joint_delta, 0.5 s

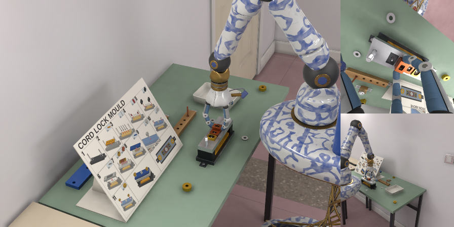R joints -20 26 -11 133 21 23 -101, 384 68 92, -1 5 -100, -1 100 5, 95, tips 0 -118 121, 22 10 150, -22 10 150. Torso joints 584. Base. Camera -223 1465 1209, 41 -71 -57, -88 -47 -5

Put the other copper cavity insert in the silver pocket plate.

R508510508501506489494485t500499500i492498498m509499498 B500500500
